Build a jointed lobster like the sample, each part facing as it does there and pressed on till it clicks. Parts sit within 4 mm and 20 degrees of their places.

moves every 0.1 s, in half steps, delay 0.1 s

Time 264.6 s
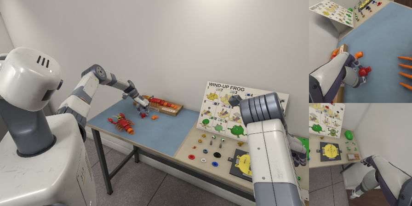C528 R578603342500600500596500530096t515488623i521606624m504606625r487607622l472604602e534588261 L474670518501600500404500529013t515474624i516434625m507457569r490459561l479460555e418579468

L500478500m500500497r500499497l500500498
L500484500
Lm500499497r500499498l500499498
hold
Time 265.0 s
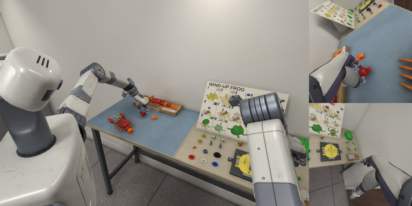C528 R578603342500600500596500530096t515488623i521606624m504606625r487607622l472604602e534588261 L474667518500600500404500529014t515474624i516434625m507456566r490459558l479460553e418577468

L500500500
hold
L501486498500498500500
L500464492500496500500
L497452476500488500500e478438483
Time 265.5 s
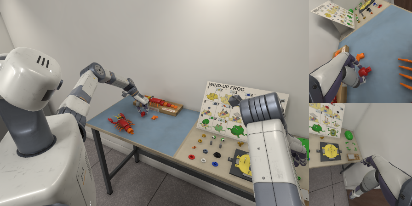C528 R578603342500600500596500530096t515488623i521606624m504606625r487607622l472604602e534588261 L474664518500600500404500528014t515474624i516434625m507456565r490459558l478459552e417575467

L490460451500476500500e475412472
L482474432501464502500
L476484411501452502500
L471492394500442500500
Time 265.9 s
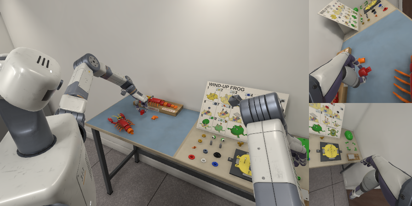C528 R578603341500600500596500530096t515488623i521606624m504606625r487607622l472604602e534588261 L471658506500600501400500507014t515474624i516434625m507456564r490458558l478459552e411558461

L469498380498436501500
L468502376498432501500
L468502376498434501500
L469502378498436501500
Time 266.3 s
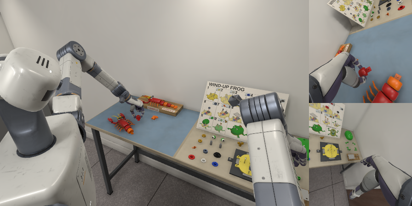C528 R578603342500600500596500530096t515488623i521606624m504606625r487607622l472604602e534588261 L466658487500600500405500470014t515474624i516434625m507456564r490458558l478459552e396547452

L474516397501446502500
L482534422501460502500
L491546455501476502500
L496548480
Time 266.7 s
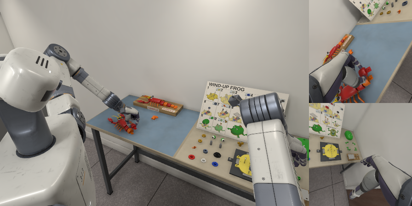C528 R578603341500600500596500530096t515488623i521606624m504606625r487607622l472604602e534588261 L461663468500600500420500440014t515474624i516434625m507456564r490459558l478459552e383556452

L498534494500496500500
hold
L500502500500500500500
hold
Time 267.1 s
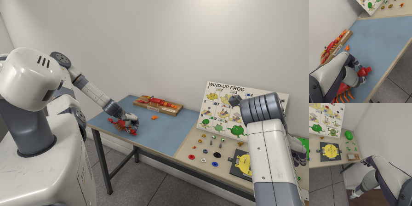C528 R578603342500600500596500530096t515488623i521606624m504606625r487607622l472604602e534588261 L460667467500600500421500438014t515474624i516434625m507456564r490459558l478459552e383560454

hold
L497502505500502500500
L494504508500504500500
L494504508
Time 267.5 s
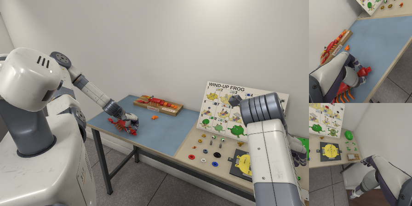C528 R578603342500600500596500530096t515488623i521606624m504606625r487607622l472604602e534588261 L460668468500600500421500439014t515474624i516434625m507456564r490459558l478459552e383560454

L497504505
L501504502t502493499r500499499l500499500
L502508499
L500510500
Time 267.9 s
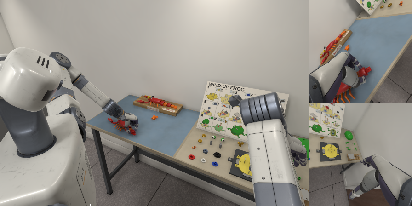C528 R578603342500600500596500530096t515488623i521606624m504606625r487607622l472604602e534588261 L460668468500600500420500440014t515474624i516434625m507456564r490458557l478459552e383561454

L500510500
L500508500
hold
hold
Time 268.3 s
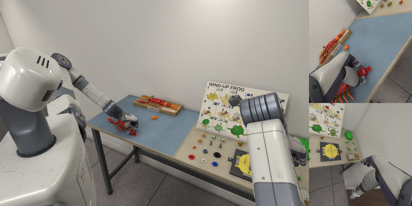C528 R578603342500600500596500530096t515488623i521606624m504606625r487607622l472604602e534588261 L460670469500600500420500440014t516474624i515434625m507456564r490458557l478459552e383562455

hold
Lt499495499i500505499
Lt500498500i500502500
Lt500501500i500499500
Lt500503500i500497500
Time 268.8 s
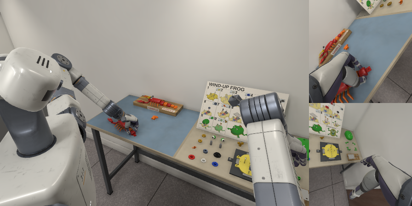C528 R578603342500600500596500530096t515488623i521606624m504606625r487607622l472604602e534588261 L460670468500600500420500440015t516475625i515433625m507456564r490458557l478459552e383562455

Lt500503500i500497500
hold
Lt500502500i500498500m500501504r500502502l500500502
Lm500500506r500501504
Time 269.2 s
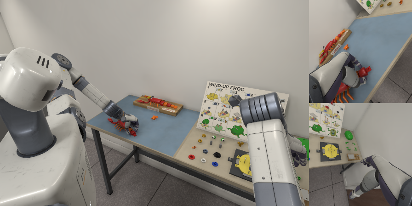C528 R578603342500600500596500530096t515488623i521606624m504606625r487607622l472604602e534588261 L460670468500600500420500440019t516477625i515431625m507456565r490458557l478459552e383562455

Li500498500m500500506l501503504
Lm500500505r500500502l500501503
L500498500r500500502l500500503
L500490500r500500502l500500503
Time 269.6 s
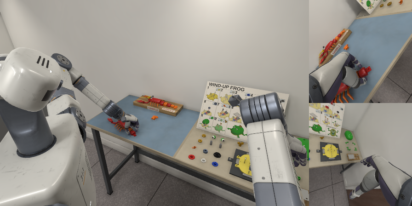C528 R578603342500600500596500530096t515488623i521606624m504606625r487607622l472604602e534588261 L460670468500600500420500440021t515478624i515428625m507456572r490459561l478460556e383562455

L500480500m500500502l500500502
L500472500r500500502
L498472499499502498500r500500502l501500501
L487482500493516496500
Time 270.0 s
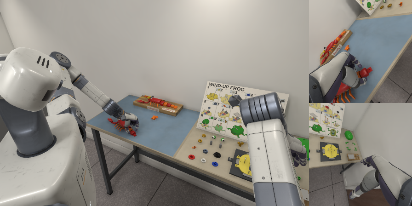C528 R578603342500600500596500530096t515488623i521606624m504606625r487607622l472604602e534588261 L460666468500600500420500440021t515478624i515428625m507457574r490459563l478460559e382558453

L474492497485528490500r500500502
L464500498480538489500r500501501l500501500
L463500496480538489500r500501501
L474500497488526493500
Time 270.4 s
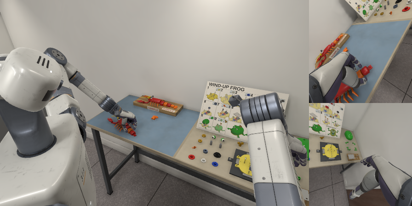C528 R578603342500600500596500530096t515488623i521606624m504606625r487607622l472604602e534588261 L454665467505599489409499458021t516478625i515428625m507456574r490460566l479461559e380554449

hold
L499500498498502499500
hold
hold
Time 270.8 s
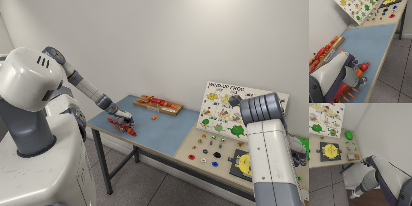C528 R578603342500600500596500530096t515488623i521606624m504606625r487607622l472604602e534588261 L453665467506599486407500463021t516478625i515428625m507456574r490460566l478461559e380553449

hold
L500506500
L500512500
L498518501
L498520501
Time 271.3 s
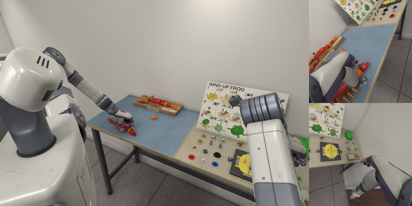C528 R578603341500600500596500530096t515488623i521606624m504606625r487607622l472604602e534588261 L453666467506599485407500463021t516478625i515429625m507456574r490460566l478461559e379555450

L498518499
hold
hold
Li499498501
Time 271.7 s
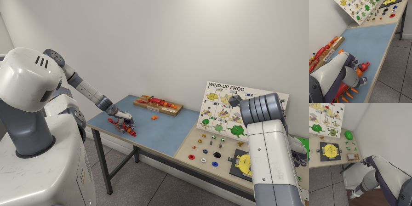C528 R578603341500600500596500530096t515488623i521606624m504606625r487607622l472604602e534588261 L453666467507599486407501463020t516478625i515429625m507456574r490460566l478461559e378557450

L498516499
L498510499
L498500499i499497502
L498490501
L498480501
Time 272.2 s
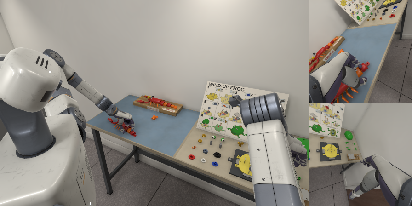C528 R578603341500600500596500530096t515488623i521606624m504606625r487607622l472604602e534588261 L453666467507599486407501463021t516478625i515428626m507456574r490460566l478461559e379555449

L509476510501506502500t499501500i500498500
L527482528502518501500i500500499
L550490556507534502500
L571498579507548502500t500501500e589514549
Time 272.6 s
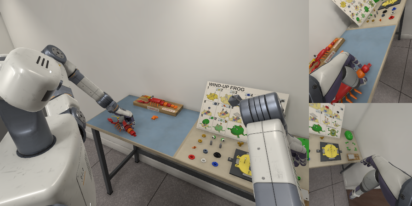C528 R578602341500600500596500530096t515488623i521606624m504606625r487607622l472604602e534588261 L456662470505599486405500469023t515479625i515426626m507456574r490460566l478461559e387551451

L586500596509558502500
L594500602511564501500
L588500595510560499500
L576500582508550498500
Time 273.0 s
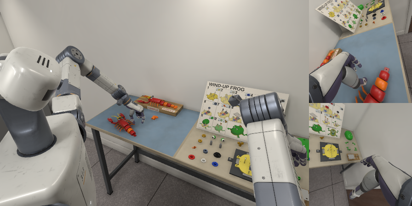C528 R578603342500600500596500530096t515488623i521606624m504606625r487607622l472604602e534588261 L474662490499600493401500512023t515480624i515427626m507456574r490460566l478461559e405560461

L562500571508542498500
L556500565508538498500
L553500562508536498500
L550502558505534496500
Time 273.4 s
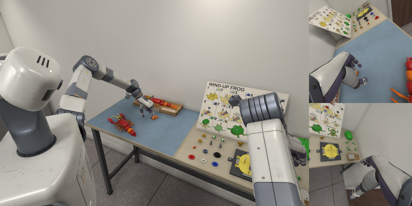C528 R578602342500600500596500530096t515488623i521606624m504606625r487607622l472604602e534588261 L485662503498600497407499537023t515480624i515426626m507456574r490460566l478461559e417572467

L546506551505530496500
L539510543503528497500
L529508529503520497500e576536497
Le543516496
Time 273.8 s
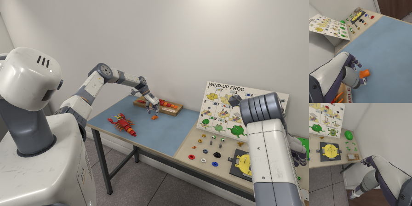C528 R578603342500600500596500530096t515488623i521606624m504606625r487607622l472604602e534588261 L493664511500600499416500554023t515480624i515426626m507456574r490460566l478461559e433582467

hold
hold
hold
L500502500
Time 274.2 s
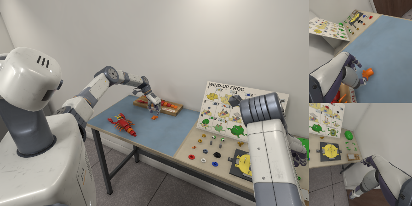C528 R578602342500600500596500530096t515488623i521606624m504606625r487607622l472604602e534588261 L493663511500600500416500555023t515480624i515426626m507456574r490460566l478461559e434582467

hold
L500502500
L500502500
hold
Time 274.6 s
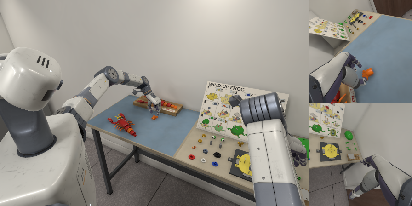C528 R578603342500600500596500530096t515488623i521606624m504606625r487607622l472604602e534588261 L493664511500600500416500554023t515480624i515426626m507456574r490460566l478461559e435582467

hold
hold
L496510493
L490522486
L487528485
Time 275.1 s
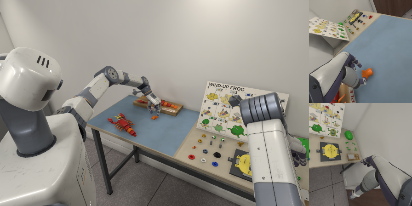C528 R578603342500600500596500530096t515488623i521606624m504606625r487607622l472604602e534588261 L493666510500600500416500554023t515480624i515426626m507456574r490460566l478461559e434582467

L492528488e500500500
L498524492e526494495
L499518498e544488487
Le538490489
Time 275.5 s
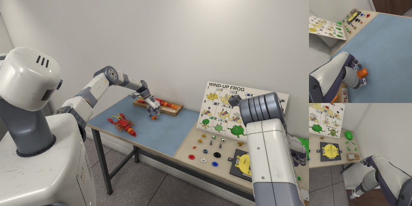C528 R578602342500600500596500530096t515488623i521606624m504606625r487607622l472604602e534588261 L491670509500600500416500554023t515480624i515426626m507456574r490460566l478461559e437581466

hold
hold
Lt500495500i500506500
hold
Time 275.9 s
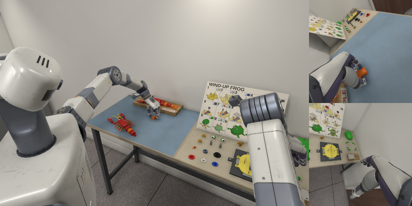C528 R578603342500600500596500530096t515488623i521606624m504606625r487607622l472604602e534588261 L491671509500600500416500554022t515479625i515427626m507456574r490460566l478461559e439581466

Lt500495500i500507500
Lt500495500i501507500
Lt500496500i501507500
Lt500495500i501507500
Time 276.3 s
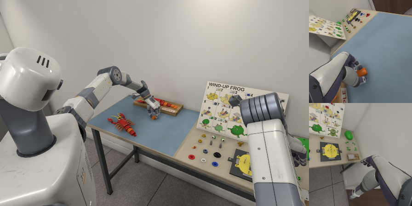C528 R578603342500600500596500530096t515488623i521606624m504606625r487607622l472604602e534588261 L491670509500600500416500554012t515473625i515436626m507456574r490460566l478461559e439580466

Lt500498499i500504499
Lt501493498i501507497m500500498r500500498l501499499
L500500500t501492498i501508497m500500497r500500497l501500497
L500496500t501490498i501508498m500500497
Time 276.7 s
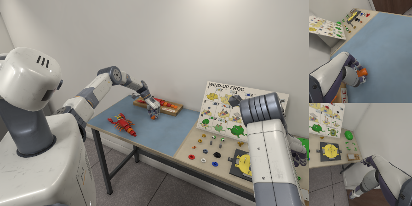C528 R578603342500600500596500530096t515488623i521606624m504606625r487607622l472604602e534588261 L491670509500600500416500554011t515473624i515438625m507456572r490460564l479461557e439580466

L500490500m500500497r500500497l500500497
L500482500m500500497r500500497
L500478500t500492498m500500497l500499498
L500482500m500500497r500500497l500499498
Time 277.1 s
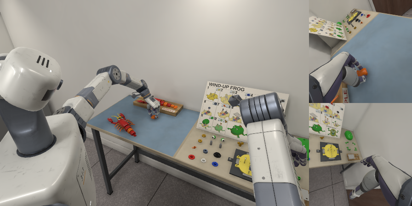C528 R578603342500600500596500530096t515488623i521606624m504606625r487607622l472604602e534588261 L491667509500600500416500554010t515472624i515437626m507456569r490460560l479460555e438579465

hold
Lm500500497r500499498l500499498
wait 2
Lt501492498m500499499r499499499
hold
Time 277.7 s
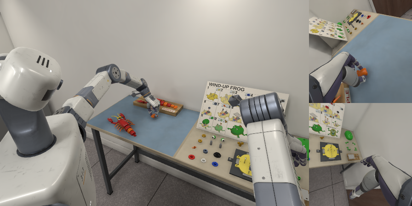C528 R578603342500600500596500530096t515488623i521606624m504606625r487607622l472604602e534588261 L491667509500600500416500554011t515472624i515437626m507455565r490459558l478459552e438578465

L502498499
hold
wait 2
L491492484500516500500
L482486468500536500500
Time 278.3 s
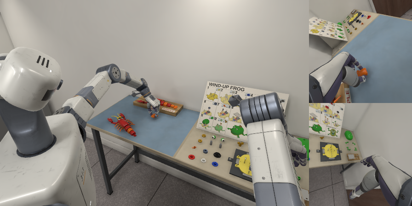C528 R578603342500600500596500530096t515488623i521606624m504606625r487607622l472604602e534588261 L491666508500600500417500556011t515472624i515437626m507455565r490459557l478459552e438577465

L470486448500560500500
L465490435500574500500
L460496426499584502500
L457498423499588502500
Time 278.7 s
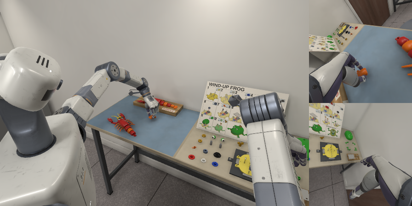C528 R578603342500600500596500530096t515488623i521606624m504606625r487607622l472604602e534588261 L486664499501600500443500582011t515472624i515437626m507455565r490459557l478459552e438573464

L456500421498590501500
L456500421498590501500
L456500421498590501500
L456500421499590502500
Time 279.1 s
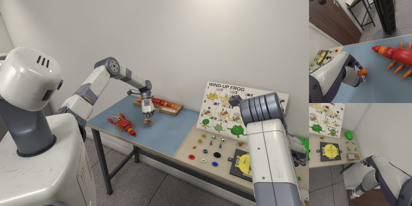C528 R578603342500600500596500530096t515488623i521606624m504606625r487607622l472604602e534588261 L478664484500600500498500600011t515472624i515437626m507455565r490459557l478459552e439566462

L459500422498588501500
L459500422498588501500
L461502430498580501500e501466483
L465506437499570502500e500474487
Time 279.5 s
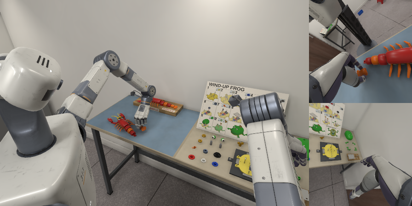C528 R578603342500600500596500530096t515488623i521606624m504606625r487607622l472604602e534588261 L470664470500600499552500585011t515472624i515437626m507455565r490459557l478459552e441558458

L474514453499554502500e502488493
L482518466498540501500e504498499
L491516482500522500500e499504502
hold
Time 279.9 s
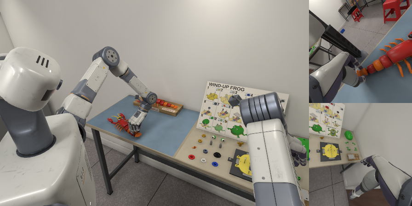C528 R578603342500600500596500530096t515488623i521606624m504606625r487607622l472604602e534588261 L465667461499600499579501562011t515472624i515437626m507455565r490459557l478459552e441556457

hold
hold
L500500500498500501500
hold
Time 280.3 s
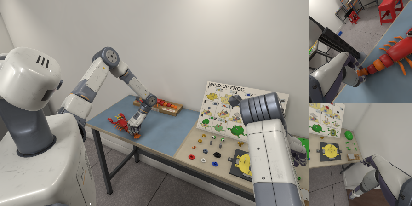C528 R578603342500600500596500530096t515488623i521606624m504606625r487607622l472604602e534588261 L465667461499600499579501561011t515472624i515437626m507455565r490459557l478459552e440557457

hold
hold
L499500502
L496502507
hold
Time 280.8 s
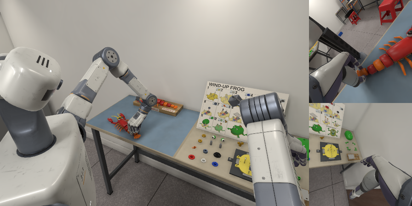C528 R578603342500600500596500530096t515488623i521606624m504606625r487607622l472604602e534588261 L464667462499600499579502561011t515472624i515437626m507455565r490459557l478459552e440557458

L497504503
L500506500
L500508500
L500510500
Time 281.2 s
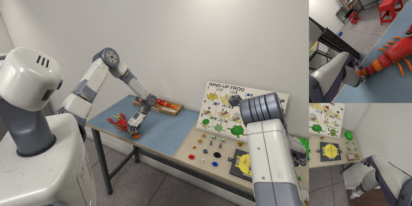C528 R578603342500600500596500530096t515488623i521606624m504606625r487607622l472604602e534588261 L464668462499600499579502561011t515472624i515437626m507455565r490459557l478459552e440558458

L500510500
L500508500
hold
hold
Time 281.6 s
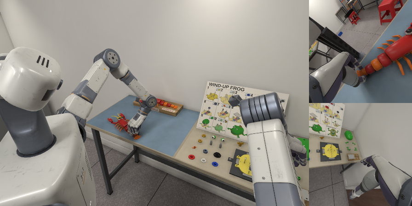C528 R578603342500600500596500530096t515488623i521606624m504606625r487607622l472604602e534588261 L464670462499600499579502561011t515472624i515437626m507455565r490459557l478459552e441559458

hold
Lt500496499i501504499
Lt499500500i500500501
Lt500502500i500498500
Lt500504500i499496499
Lt501506500i500493499m500500502r500500502l500500502
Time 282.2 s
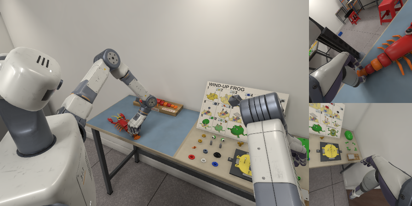C528 R578603342500600500596500530096t515488623i521606624m504606625r487607622l472604602e534588261 L464670462499600499579502561014t515474624i515435626m507455565r490459557l478459552e441559458

Lt501503500m500502504r500502503l500500503
Lt501500500i500497500m499501503r500501506l500501503
Lt500498500m499500506l500500503
Li500501500m499500506r500500504l501502503
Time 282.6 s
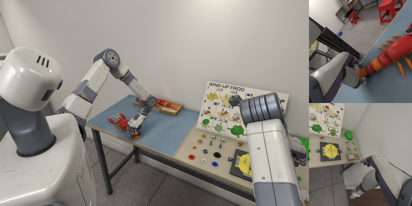C528 R578603342500600500596500530096t515488623i521606624m504606625r487607622l472604602e534588261 L464670462499600499579502561019t515477624i515429626m506456568r490460562l478460555e441559458

Lm500500505l501501503
L500494500r500500502l501501503
L500486500
L500478500
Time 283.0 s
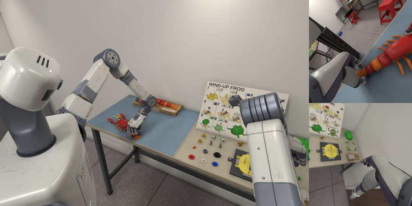C528 R578603342500600500596500530096t515488623i521606624m504606625r487607622l472604602e534588261 L464669462499600498579502561017t515476624i515430626m506456574r490460566l479461559e441558458

L500474500
L506480505
L514488513502500499500
L520496519
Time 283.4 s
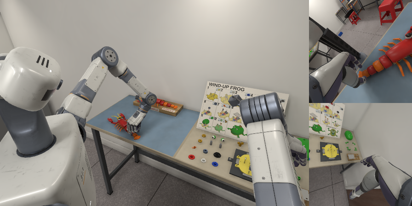C528 R578603341500600500596500530096t515488623i521606624m504606625r487607622l472604602e534588261 L465665463499600499579501561017t515476624i515430626m506456574r490460566l479461560e440556457

L523500522504500499500
L520500519
hold
hold
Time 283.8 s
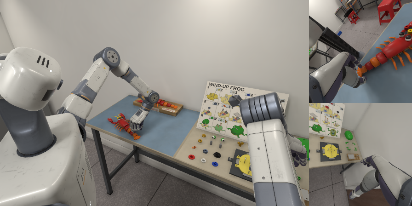C528 R578603342500600500596500530096t515488623i521606624m504606625r487607622l472604602e534588261 L468665466500600500579500561017t515476624i515430626m506456574r490460566l479461560e442557457

hold
L500506500499500498500
L502512499
L502520499
L500520500
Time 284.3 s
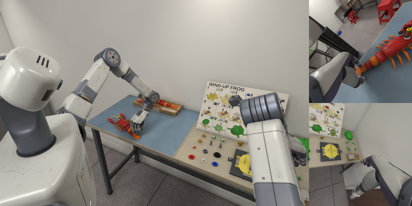C528 R578603342500600500596500530096t515488623i521606624m504606625r487607622l472604602e534588261 L469666466500600500579500561017t515476624i515430626m506456574r490460566l479461560e442558458

L500516500
hold
hold
hold
